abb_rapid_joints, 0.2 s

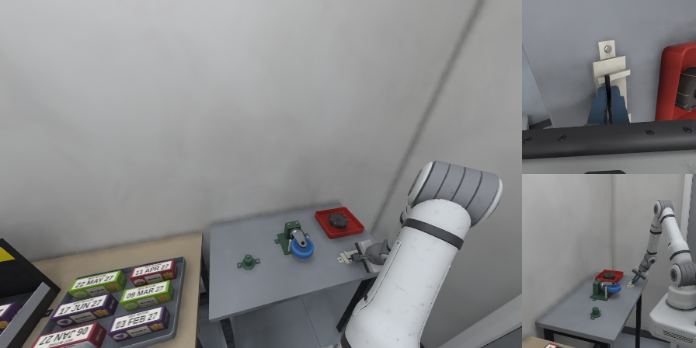R joints 46 37 124 86 25 131, 467 -290 26, 50 9 -86, 85 16 50, 5. Torso joints 539. Camera 13 147 744, 86 -3 -52, -4 -100 0
MoveAbsJ [46.3,37.1,123.5,86.2,25.1,130.9], vmax, fine, tool0;
g_MoveTo 5.2;
Set_torso [539.5];

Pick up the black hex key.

MoveAbsJ [46.3,35.5,123.8,83.2,25.2,134.3], vmax, fine, tool0;
g_MoveTo 0.0;
